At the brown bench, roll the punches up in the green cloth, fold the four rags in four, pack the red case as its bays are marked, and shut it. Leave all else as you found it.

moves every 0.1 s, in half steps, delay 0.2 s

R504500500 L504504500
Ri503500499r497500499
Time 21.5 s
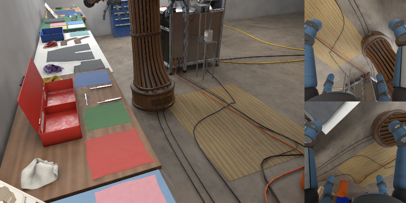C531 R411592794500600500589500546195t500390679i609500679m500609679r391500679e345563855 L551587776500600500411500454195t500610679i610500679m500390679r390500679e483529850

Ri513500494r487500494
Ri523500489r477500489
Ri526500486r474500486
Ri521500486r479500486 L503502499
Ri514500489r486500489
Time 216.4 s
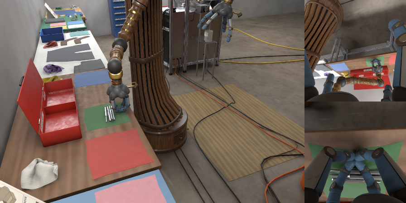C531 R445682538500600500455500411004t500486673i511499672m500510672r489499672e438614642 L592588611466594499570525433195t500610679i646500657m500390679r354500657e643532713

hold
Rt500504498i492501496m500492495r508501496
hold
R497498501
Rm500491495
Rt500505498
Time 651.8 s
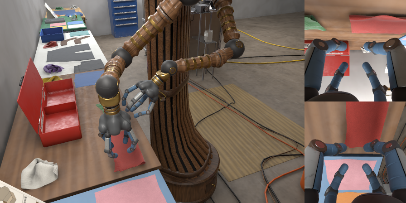C531 R462656427504600501592496462066t500457679i543500679m500543679r457500679e457597530 L469651493429564470569554452065t500543679i543500679m500458679r457500679e613600561

R509488505499500502500t500498500i503500500m500503500r497500500 L578482538505500491500t500502500i502500500m500497500r498500500
R509492505499500502500t500494500i506500500m500506500r494500500 L576482537507500488500t500507500i507500500m500493500r493500500
R509492505t500498500i502500500m500502500r498500500 L575482539507500488500t500502500i502500500m500498500r498500500
R509490505499500502500t500495500i505500500m500505500r495500500 L575482539507500488500t500505500i506500500m500495500r494500500
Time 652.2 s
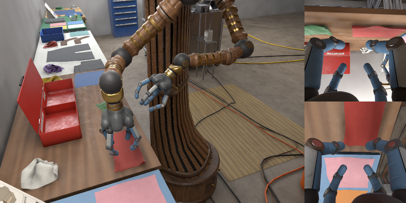C531 R464653428503600501593498462078t500451679i549500679m500549679r451500679e457596530 L487647501431566470571553454077t500549679i548500679m500451679r452500679e629603569

R509490505t500498500i503500500m500503500r498500500 L576482537507500488500t500502500i503500500m500498500r497500500
R509490505499502502500t500495500i505500500m500505500r495500500 L576482537507500488500t500505500i505500500m500495500r495500500
R511490504t500498500i502500500m500502500r498500500 L576482537507500488500t500502500i502500500m500498500r498500500e556472510
R509490504t500496500i504500500m500504500r496500500 L576482537507500488500t500504500i504500500m500496500r496500500e556470510
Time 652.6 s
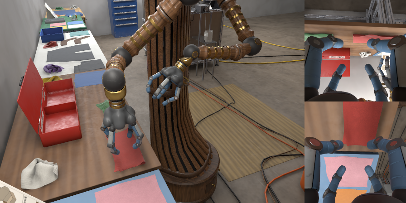C531 R465651428501600501592499462087t500447679i553500679m500553679r447500679e457596531 L503643509437573472576549456086t500553679i553500679m500447679r447500679e641600574

R509490505499500502500t500498500 L575482539507500488500t500502500i502500500r498500500e553470511
R509490505t500496500i504500500m500504500r496500500 L575480539507500488500t500504500i504500500m500496500r496500500e553470513
R509492505 L570482537506500489500e548470514
L543490522503500493500
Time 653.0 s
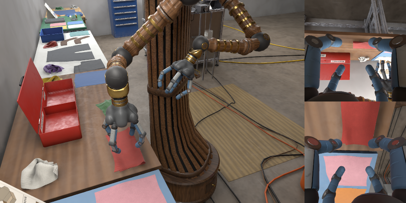C531 R467650429500600500592500461095t500443679i557500679m500557679r443500679e458597531 L520638517444578474580544459094t500557679i557500679m500443679r443500679e654595578

hold
R497498501 L501502503
hold
hold
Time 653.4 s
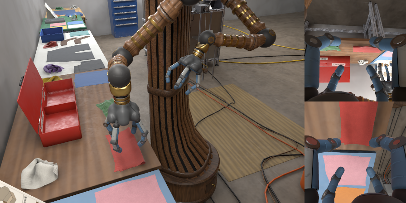C531 R469649429500600500592500461099t500440679i559500679m500559679r441500679e458597531 L530636522447581475582541460099t500560679i559500679m500441679r441500679e661592581

R500498504
R500496506
R500496506 L500500504
hold
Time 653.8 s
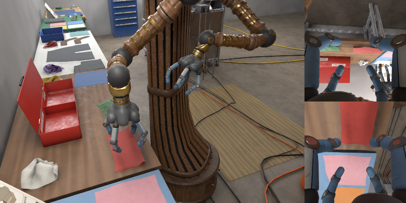C531 R468649429500600500592500461100t500440679i559500679m500559679r441500679e457597531 L530636521448582476582541460099t500560679i559500679m500441679r441500679e661591581

hold
R499502521500516500500t500502500i499500500m500499500r501500500e500498517
R498506540500530500500t500503499i495500499m500496499r505500499e499496538
R497508548500534500500t500502500i498500500m500498500r502500500e505502544
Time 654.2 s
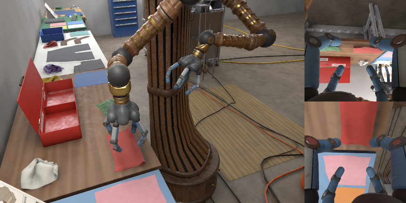C531 R468648430500600500592500461100t500440679i559500679m500559679r441500679e457597532 L530636522448582476582541460099t500560679i560500679m500441679r441500679e661591581

R496508545500534500500t500503499i496500499m500496499r504500499e506504541
R497508544500534500500t500507499i491500498m500490498r509500498e511506540
R497510544500534500500t500504500i497500500m500496500r503500500e509504540
R497510544500534500500i497500500m500498500r503500500e511504540
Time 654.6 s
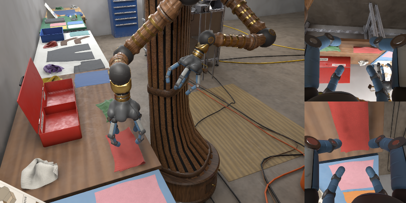C531 R468650438500600500580500440094t500443679i556500679m500557678r444500679e458597541 L530636522448582476582541460099t500560679i560500679m500441679r441500679e661591581

R496510545501534498500i501500501m500501501r499500501e509500540
R498508546501532498500t500501500i498500500m500499500r501500500e515506540
R496508545500532500500t500505499i493500499m500493499r507500499e522512538
R498508544500534500500t500503501i498500501m500498501r502500501e516502538
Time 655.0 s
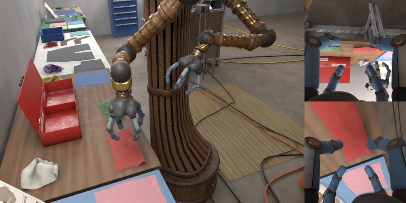C531 R467653448500600499562500421085t500447678i552500678m500552678r448500678e461598551 L530636522448582476582541460099t500560679i560500679m500441679r441500679e661591581

R497508544503534499500t500503500i497500500m500497500r504500500e505490538
R496510545503534499500t500500501i500500501m500501501r500500501e511496538 L499500502
R497510544500534500500t500502500i498500500m500498500r502500500
R498508544500534500500t500506498i492500498m500492498r508500498
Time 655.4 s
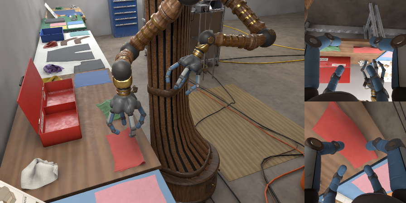C531 R467655457500600500540500408078t500451679i548500678m500549678r452500678e465598561 L530636522448582476582541460099t500560679i560500679m500441679r441500679e661591581

R498508544500532500500t500504500i497500500m500497500r503500500
R497508544500532500500t500502500i497500500m500498500r503500500
R497508542503532499500t500499501i502500501m500501501r498500501e517498534
R498504527503520499500t500502500i497500500m500497500r503500500e490480522
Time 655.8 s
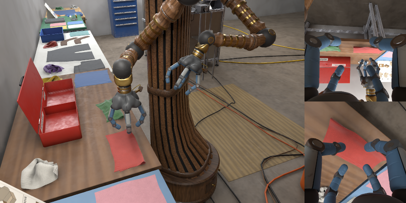C531 R466657466500600499515499401069t500455678i543500678m500544677r457500678e472601570 L530636522448582476582541460099t500560679i560500679m500441679r441500679e661591581

Rt500506499i491500498m500491498r509500498e471470510
R499500502500500500500t500500501i501500501m500501501r499500501e466468504
Rt500498501r496500501e467468503
R499502508500504500500i505500501m500504501r495500501e478474507
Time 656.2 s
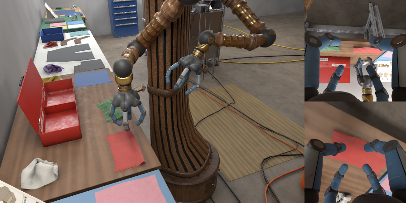C531 R466658472500600500500500400064t500457678i541500678m500541678r459500678e472598575 L530636522448582476582541460099t500560679i560500679m500441679r441500679e661591581

R496512522500516500500e504494518
R495518526498520499500e517502523
R496512516498512499500e499490515
R498502506e478474502
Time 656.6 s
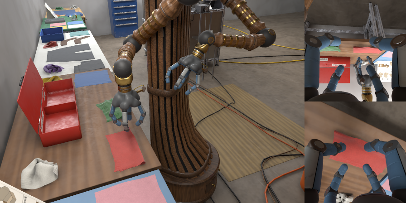C531 R465660474499600500494500400068t500456679i544500679m500544679r456500679e468593578 L530636522448582476582541460099t500560679i560500679m500441679r441500679e661591581

Re469466497
Rt500501499e467466496
R500506513500508500500i499500500
R497518526500520500500t500501500e530518522
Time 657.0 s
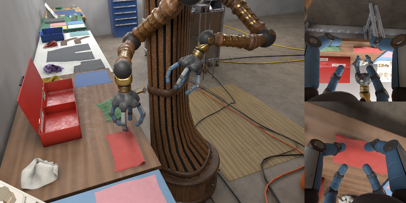C531 R465661475500600500489500401068t500456679i544500679m500543678r456500679e466589580 L530636522448582476582541460099t500560679i560500679m500441679r441500679e661591581

R497516525500518500500e529516519
R500508513500508500500e495488507
Re471470498
Re467466496
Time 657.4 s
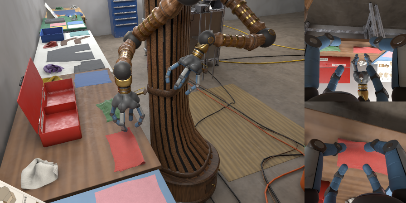C531 R464664479500600500479500402067t500457679i543500679m500544678r456500679e468589583 L530636522448582476582541460099t500560679i560500679m500441679r441500679e661591581

R497500503500502500500t500501500m500499500r501500500e473470498
R497508514498512499500t500503499i496500499m500496499r504500499e507498511
R496518528498520499500t500501500i499500500m500499500r501500500e519504522
R498514523500516500500e501488515
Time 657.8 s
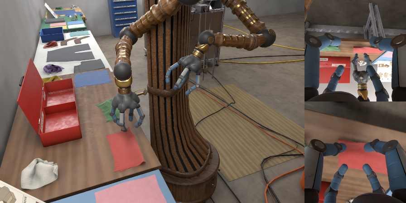C531 R464665479499600500478500402067t500457679i543500679m500543678r456500679e462582583 L530636522448582476582541460099t500560679i560500679m500441679r441500679e661592581

R498504510m500501501e477470498
Rt500499500e467464490
Re467464490
R498502506498506499500t500501500m500499500r501500500
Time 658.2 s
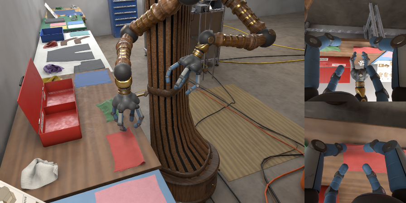C531 R463668483499600500468500405065t500458679i542500678m500542679r458500678e462580585 L530636522448582476582541460099t500560679i560500679m500441679r441500679e661591581

R496512522498516499500t500501500
R498524527500520500500e516506519
R500530517500512500500e507504505
R498532506
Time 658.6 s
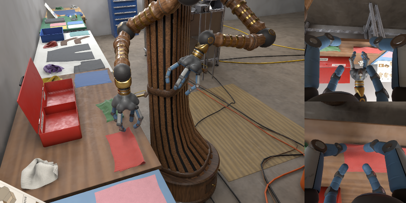C531 R463669484500600500463500407064t500458679i542500678m500542679r458500678e460576587 L529636522448582476582540460099t500560679i560500679m500441679r441500679e661591581

R497534501
R500530500
R501522503
R501512503
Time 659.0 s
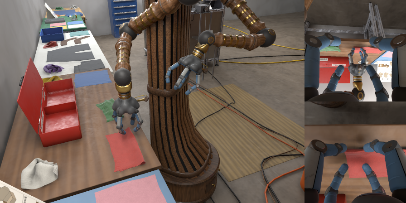C531 R462676486500600500458500409064t500458679i542500678m500542679r459500678e462578587 L530636522448582476582540460099t500560679i560500679m500441679r441500679e661591581

R501504503
hold
hold
hold
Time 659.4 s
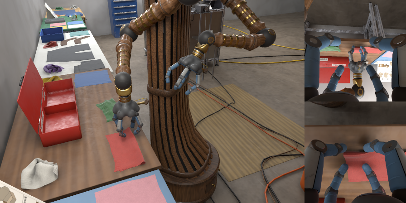C531 R462680486500600500458500409064t500458679i542500678m500542679r459500678e463580586 L530636522448582476582540460099t500560679i560500679m500441679r440500679e661591581

hold
hold
R500498500
hold
R500500500
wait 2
R501504503
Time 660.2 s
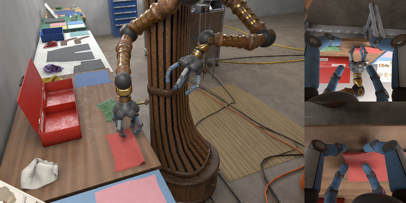C531 R462680486500600500458500409064t500458679i542500678m500542679r459500678e462580586 L530636522448582476582541460099t500560679i560500679m500441679r441500679e661591581

R501510503t500502500i498500500m500498500r502500500
Rt500502499i497500499m500496499r503500499
Rt500506498i491500497m500490497r508500497
Rt500501500i499500500m500499500r500499500
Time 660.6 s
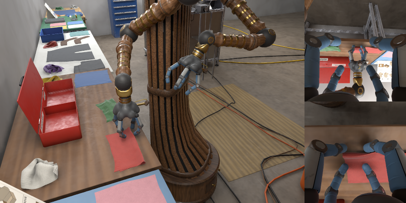C531 R462681486500600500458500409062t500459679i541500678m500541679r459500678e463580586 L530636522448582476582541460099t500560679i560500679m500441679r441500679e661591581

Rt500503499i496500499m500496498r504500499
Rt500499501i502500502m500502501r497500502
Ri500500501m500500501r499500501
R501500503t500504499i494500498m500494498r505500498
Rt500499500i500501500m500501501r499500501
Rt500504499i494500499m500495499r505500499
Rt500507498i491500497m500491497r509500497
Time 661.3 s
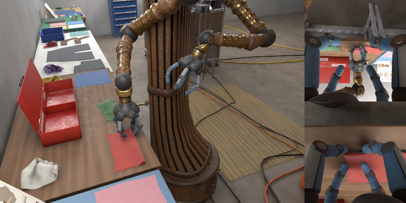C531 R462682486500600500458500409053t500463678i536500678m500535678r464500677e463581586 L530636522448582476582541460099t500560679i560500679m500441679r441500679e661591581

Rt500509497i488500495m500488495r511500496
Rt500508497i489500495m500489495r511500496
Rt500505498i493500497r508500497
Rt500504499i495500499m500496499
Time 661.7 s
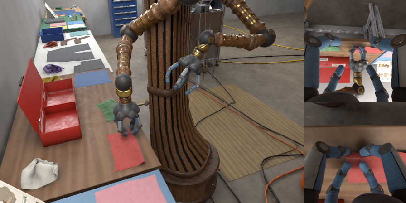C531 R462682486500600500458500409036t500470676i527500675m500526675r472500675e463581586 L530636522448582476582541460099t500560679i560500679m500441679r441500679e661591581

Rt500503499i496500499m500496499r504500499
Rt500503500i496500500r503500500
R501498503t500503500m500497500r503500500
Ri497500500m500497500r503500500
Rt500503499i497500499m500497499r503500499
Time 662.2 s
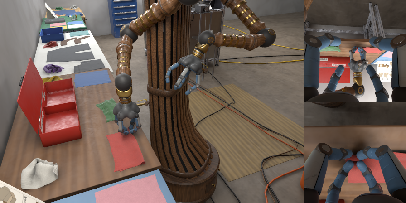C531 R462682486500600500458500409021t500477674i518500672m500518671r481500672e463581586 L530636522448582476582541460099t500560679i560500679m500441679r441500679e661591581

R501500503t500503499i497500499m500497499r503500499
Rt500503500m500497500r503500500
Ri498500500
Rt500502500i497500500m500497500r502500500
R501498503t500502499i496500499m500497499r503500499
Rt500503500m500496499r503500499
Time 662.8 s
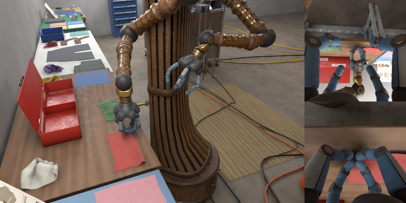C531 R463682486500600500458500409012t500482674i514499672m500513672r486500672e463581586 L530636522448582476582541460099t500560679i560500679m500441679r441500679e661591581

Ri496501498
Rr503500499
Rt500503499i495501498m501495498r504500499
R501500503
Rt500503499i494502498
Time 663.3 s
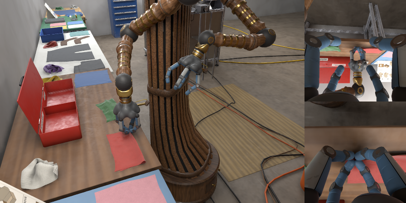C531 R463682486500600500458500409009t500484674i513499672m499512672r487500672e463581586 L530636522448582476582541460099t500560679i560500679m500441679r441500679e661591581

Rm501495498r505500498
Rt500504499
Rt500504498i494502497m502494497
Rt500504498i493502497r506499498
Rt500504498m502493497r506499497
hold
R500500504t500505497
Ri492501496r507499497
hold
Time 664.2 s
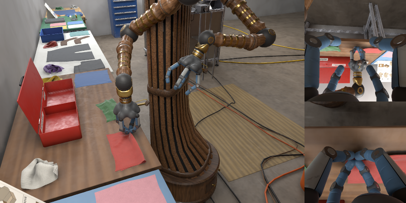C531 R463682487500600500458500409008t500484675i512499674m499512674r488501673e463581586 L530636522448582476582541460099t500560679i560500679m500441679r441500679e661591581

hold
Rt500506497
R498494499500494500500e499502497
R493486495500484500500e505510498
R488480491500478500500m501492495e502508494
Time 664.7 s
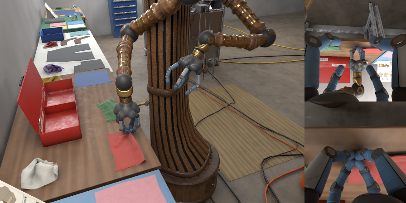C531 R463682487500600500458500409008t500484675i512498674m499512674r488501674e463581587 L530636522448582476582541460099t500560679i560500679m500441679r440500679e661591581

R488480491500474500500i492502495m501492496e495500492
R488480491500474500500r508499496e498504493
R488480491500474500500e510514497
R488478491500474500500t500506497e514520497
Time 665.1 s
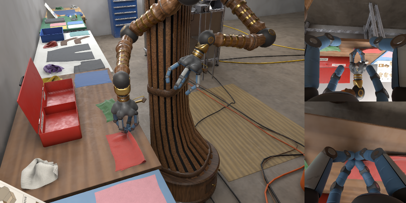C531 R460678485500600500475500403007t500485675i512498674m499512674r488501674e463581586 L530636522448582476582541460099t500560679i560500679m500441679r441500679e661591581

R489478494500476500500e504510495
R491484495500482500500e491496495
R496492499500490500500e491494495
Ri491502495m501492495
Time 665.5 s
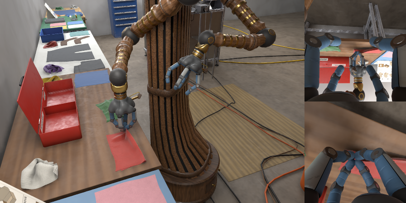C531 R458673483500600500493500400007t500485676i512498674m499511674r488501674e465584585 L530636522448582476582541460099t500560679i560500679m500441679r441500679e661591581

hold
hold
R496490494499486502500e500506494
R490482486499472502500e503514486
R491478479500466500500e503518482
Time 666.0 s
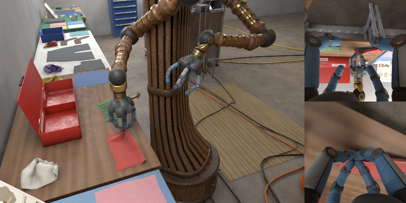C531 R458673483500600500496500400007t500485676i511498674m498511674r488501674e464583585 L530636522448582476582541460099t500560679i560500679m500441679r441500679e661591581

R491480478500466500500e501520479
R491480478500466500500e502520477
R493482478500466500500e503520475
R498482478500466500500e503520475
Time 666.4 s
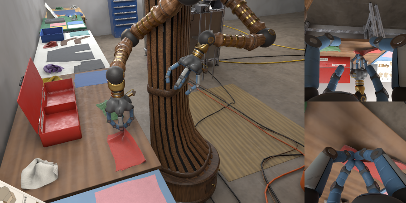C531 R455669478500600500519500402007t500485676i511498674m498511674r487501674e464586582 L530636522448582476582540460099t500560679i560500679m500441679r441500679e661592581

R498482476499466502500e499518474
R499484474499466502500e489506472
R499486474500466500500e488506470
R500486472500466500500e495512468
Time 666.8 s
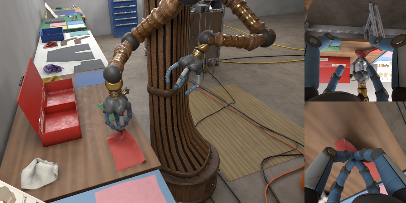C531 R454665473500600500544500410007t500485676i511498674m498511674r487500674e465590577 L530636522448582476582541460099t500560679i560500679m500441679r441500679e661592581

R502488473500468500500e492506471
R502492484499480502500t500506497m502492496e489498483
hold
hold
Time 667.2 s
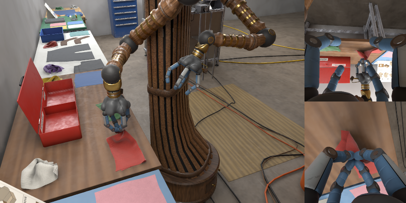C531 R454663467500600500565500424006t500485676i511497674m498511674r487501674e463591570 L530636522448582476582540460099t500560679i560500679m500441679r440500679e661591581

Rt500507496r509499495
hold
R498500499
R490504492500492500500
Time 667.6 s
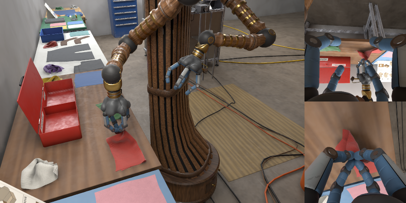C531 R454662466499600500568500426006t500485676i511497674m498511674r487501674e462591570 L530636522448582476582541460099t500560679i560500679m500441679r441500679e661592581

R483506483500484500500
R480506480500480500500
R478506479500482500500e495506474
R478506479498482499500e508522473
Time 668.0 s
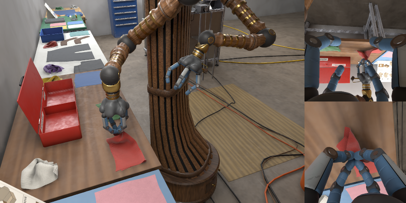C531 R452663464500600500572500430006t500485676i511497674m498511674r487501674e460590568 L530636522448582476582541460099t500560679i560500679m500441679r441500679e661592581

R482510478498480499500e501514475
R486514480499482502500e490500475
R490518481499482502500e488494476
R492520480500482500500e489496477
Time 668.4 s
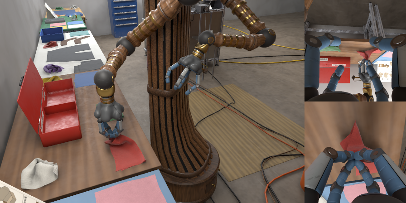C531 R448665459501600500581500442006t500485676i511497674m498511674r487501674e459592562 L530636522448582476582541460099t500560679i560500679m500441679r440500679e661592581

R492520480500482500500
R492520480497482501500
R492520482497482501500
R495512490
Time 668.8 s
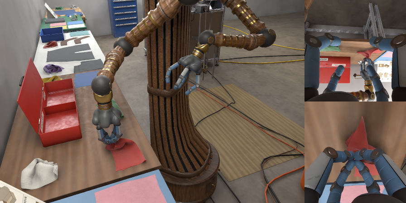C531 R446670454500600500588500453006t500485676i511497674m498511674r487501674e456591557 L530636522448582476582540460099t500560679i560500679m500441679r441500679e661591581

hold
R501498503500500500500
hold
hold
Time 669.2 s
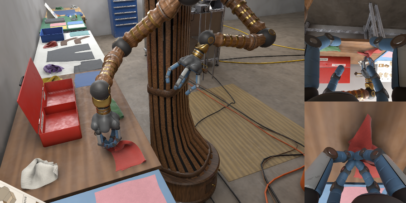C531 R444673451500600500592500461006t500485676i511497674m498511674r487501674e455590554 L530636522448582476582541460099t500560679i560500679m500441679r440500679e661591581

hold
Re489486496
Re478472496
Re474468495
Re474468495
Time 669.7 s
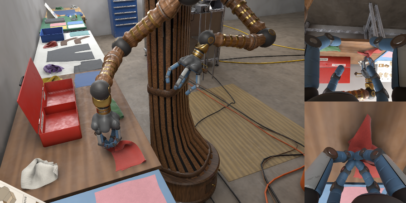C531 R444673451500600500592500461006t500485676i511497674m498511674r487501674e454589554 L530636522448582476582541460099t500560679i560500679m500441679r440500679e661591581

R501494509500506500500
R501484520500520500500e518518520
R504478529498530499500e543546533
R504478536500534500500e552554532
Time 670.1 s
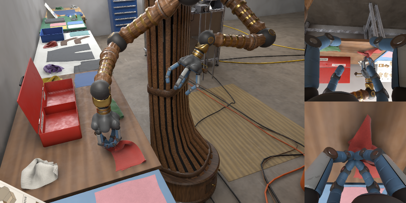C531 R444673452500600500591500459006t500485676i511497674m498511674r487501674e450583554 L530636522448582476582541460099t500560679i560500679m500441679r440500679e661592581

R504478536500534500500e548546526
R501478532500534500500e536530524
R503482531502532501500e526518521
R507490528502528501500
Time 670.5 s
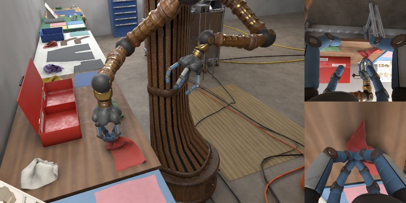C531 R445668458500600499579499438006t500485676i511497674m498511674r487501674e460593562 L530636522448582476582541460099t500560679i560500679m500441679r441500679e661591581

R509498527500528500500e516508519
R511500528500528500500e511502521
R511498528501526498500m501491495
R511498528501526498500
